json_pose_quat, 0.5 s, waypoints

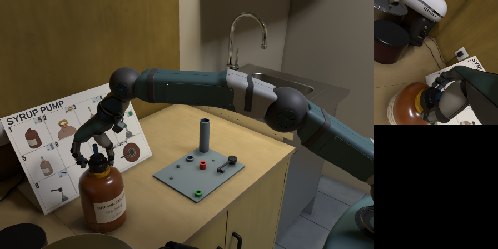R 661 421 999, -3 -10 -99, 78 63 -8, 55, tips 15 12 124, 24 81 126, 7 82 125. Camera -4 781 1500, 61 -64 -48, -72 -69 0
{"arm": {"position": [0.661, 0.421, 0.999], "rotation": [0.007, 0.430, 0.902, -0.050], "gripper": 0.055, "thumb": [0.015, 0.012, 0.124], "index": [0.024, 0.081, 0.126], "middle": [0.007, 0.082, 0.125]}}

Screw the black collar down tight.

{"arm": {"position": [0.657, 0.423, 0.999], "rotation": [0.313, 0.083, 0.943, -0.072], "gripper": 0.047, "thumb": [0.015, 0.017, 0.124], "index": [0.024, 0.076, 0.126], "middle": [0.006, 0.077, 0.125]}}
